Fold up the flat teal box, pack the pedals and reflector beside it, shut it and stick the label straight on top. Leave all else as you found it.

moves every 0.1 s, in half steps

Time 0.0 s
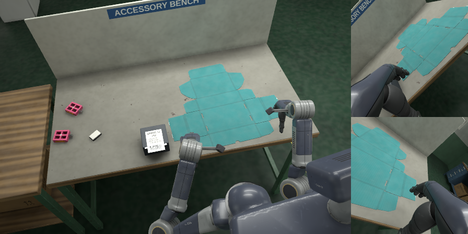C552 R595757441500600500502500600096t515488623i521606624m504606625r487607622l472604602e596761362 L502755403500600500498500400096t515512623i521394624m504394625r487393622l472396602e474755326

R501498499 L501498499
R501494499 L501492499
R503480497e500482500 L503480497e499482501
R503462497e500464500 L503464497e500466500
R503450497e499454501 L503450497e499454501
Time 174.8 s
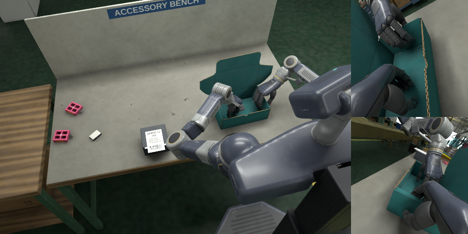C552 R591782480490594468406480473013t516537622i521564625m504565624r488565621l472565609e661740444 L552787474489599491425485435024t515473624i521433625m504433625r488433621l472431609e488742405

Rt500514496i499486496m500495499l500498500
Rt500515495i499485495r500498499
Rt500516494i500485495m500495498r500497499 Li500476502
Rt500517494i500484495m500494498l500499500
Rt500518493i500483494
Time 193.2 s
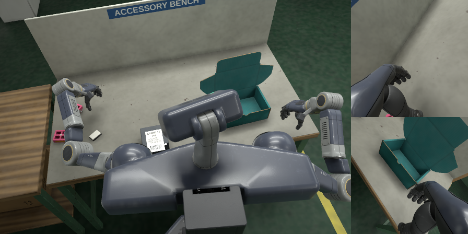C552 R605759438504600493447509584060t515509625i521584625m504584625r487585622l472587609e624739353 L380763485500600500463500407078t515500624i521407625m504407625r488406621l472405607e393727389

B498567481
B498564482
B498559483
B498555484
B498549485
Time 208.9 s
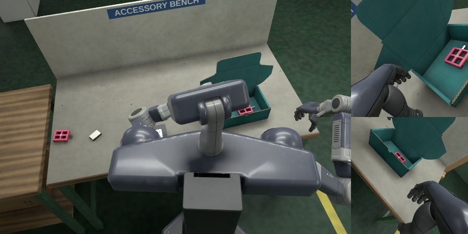C552 R622759436503600492456509589060t515509625i521584625m504584625r487585622l472587609e627739349 L520760468500600501487501401078t515499624i522407626m504407626r488406622l472405607e445741433

L387496478e403524449
L386496483e411522440
L386496483e418522433
L386498483500498500500e424520426
L386498485500496500500e430518420
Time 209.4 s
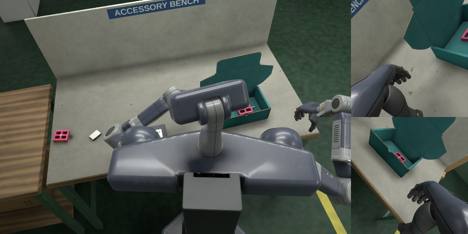C552 R622759436503600492456509589060t515509625i521584625m504584625r487585622l472587609e627739349 L492759464500600500484500401078t515499624i522407626m504407626r488406622l472405607e420747416

L386496485e438514414
L386496485499496501500e448514409
L385498484e457512407
L386498485500496500500e465510408
L385498487500496500500e475508412
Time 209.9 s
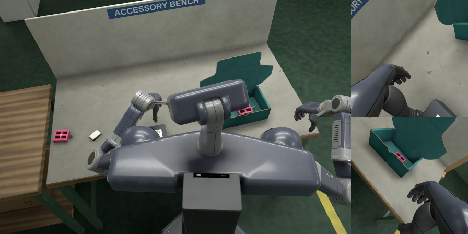C552 R622759436503600492456509589060t515509625i521584625m504584625r487585622l472587609e627739349 L458758460501600500488500401078t515499624i522407626m504407626r488406622l472405607e407751390

L385500487499496501500e482504419
L386502485e489502425
L388504487500496500500e495502434
L388508490e497500443
L386510491e496498453
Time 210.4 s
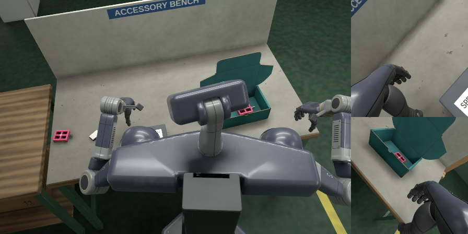C552 R622759436503600492456509589060t515509625i521584625m504584625r487585622l472587609e627739349 L428759457501600500491500400078t515499624i522407626m504407626r488406622l472405607e404752370

L386512491501498501500e497494462
L386512491501496501500e496492469
L386514491499496501500e492488479
L388514492e488484489
L388514492500498500500e485482492
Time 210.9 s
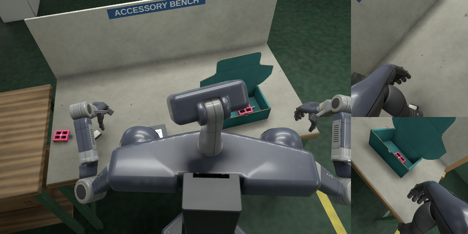C552 R621759436504600492456509589060t515509625i521584625m504584625r487585622l472587609e627739349 L400763455500600500493500400078t515499624i522407626m504407626r488406622l472405607e402749363

L386512491501496501500e483480498
L388512492e482478505
L391512492501498501500e479472511
L389512491500496500500e477468517
L386514491e476466524
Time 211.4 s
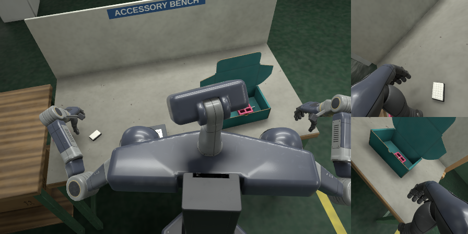C552 R621759436504600492456509589060t515509625i521584625m504584625r487585622l472587609e627739349 L366767453501600500496500400078t515499624i522407626m504407626r488406622l472405607e397742365

L388514492e475462531
L389514491500496503500e475456537
L396512492
L436508493
hold
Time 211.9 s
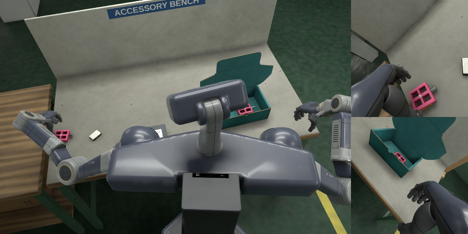C552 R621759436504600492456509589060t515509625i521584625m504584625r487585622l472587609e627739349 L339770452500600500498500400078t515499624i521407626m504407626r488406622l472405607e391731375

hold
L503498497
hold
hold
R501500499 L501500499
R503500497
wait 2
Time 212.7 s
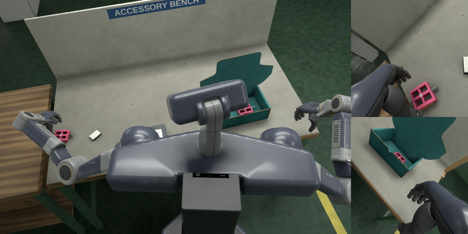C552 R622759436504600492456509589060t515509625i521584625m504584625r487585622l472587609e627739349 L339771452500600500498500400078t515499624i521407626m504407626r488406622l472405607e391732375

R501500499
hold
L501516501501498499500
L502546504501496499500
L503562506
L502558504500498500500
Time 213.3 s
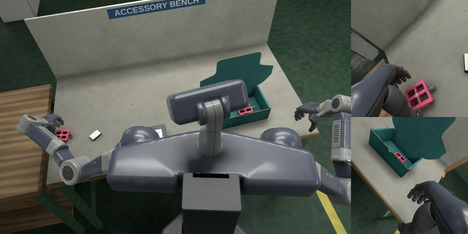C552 R622759436504600492456509589060t515509625i521584625m504584625r487585622l472587609e627739349 L339779453501600500500500400078t515499624i521407626m504407626r488406622l472405607e393735376

L500546500t500495500i500503500m500505500r500505500l500504502
L500538497
L501524499t500495500i500503500
L501510499t500495500i500503500m500505500r500505500l500507501
Lt500495500i500503500m500505500r500505500
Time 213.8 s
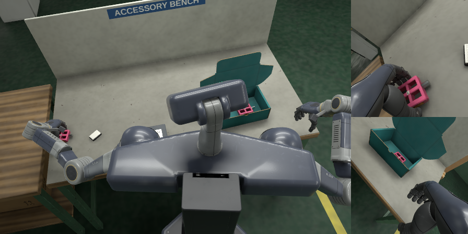C552 R622759436504600492456509589060t515509625i521584625m504584625r487585622l472587609e627739349 L339788453501600500500500400068t515494624i521410626m504412626r488412622l472411609e394738378

Li500503500m500505500l500505500
Lt500496500i500503500m500505500r500505500l500504500
Lt500501500i500503500m500502500r500505500l500504500
Lt500501500i500503500m500500499l500505500
Li500504500r500499500l500504500
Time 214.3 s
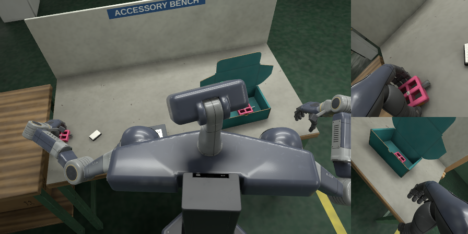C552 R622759436504600492456509589060t515509625i521584625m504584625r487585622l472587609e627739349 L339788453500600500500500400062t516493624i521415626m504417626r488418622l472419609e394738378

Li500504500m500499500l500504500
Li500504499l500505500
Li500504499
L501478499t500490500m500502500r500501500l501497500
L501442499t501473497i499510499m500507499r500503500l501495500e487480488
